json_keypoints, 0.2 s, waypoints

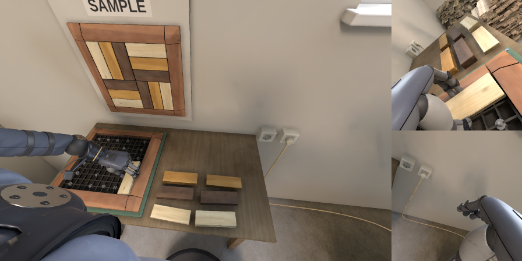R 381 -360 386, 0 0 -100, 100 0 0, 96, tips 15 -12 123, 21 106 124, 4 106 125, -13 107 122, -28 104 102. L 296 413 46, 7 -20 -98, -32 93 -21, 42, tips 16 -17 125, 24 -74 126, 6 -74 126, -10 -43 56, -22 -41 51. Base. Head 24 47. Camera 123 32 655, 62 28 -73, 41 -91 0
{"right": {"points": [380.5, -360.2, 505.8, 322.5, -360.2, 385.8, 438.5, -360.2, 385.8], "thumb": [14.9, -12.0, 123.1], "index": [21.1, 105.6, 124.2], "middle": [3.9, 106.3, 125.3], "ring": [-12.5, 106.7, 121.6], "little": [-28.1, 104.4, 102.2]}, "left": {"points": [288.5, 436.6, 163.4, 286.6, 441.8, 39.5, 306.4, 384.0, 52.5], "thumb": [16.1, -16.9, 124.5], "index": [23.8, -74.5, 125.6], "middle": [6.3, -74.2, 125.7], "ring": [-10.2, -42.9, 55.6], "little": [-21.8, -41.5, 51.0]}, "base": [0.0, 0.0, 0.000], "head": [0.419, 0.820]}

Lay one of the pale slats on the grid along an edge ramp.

{"right": {"points": [381.2, -360.3, 505.4, 323.2, -360.3, 385.4, 439.2, -360.4, 385.3]}, "left": {"points": [288.1, 436.5, 161.7, 286.0, 443.3, 37.4, 306.0, 381.8, 51.3], "thumb": [16.2, -15.7, 124.5], "index": [23.8, -77.5, 125.6], "middle": [6.3, -77.2, 125.7], "ring": [-10.4, -43.2, 55.2], "little": [-21.1, -40.6, 52.0]}}
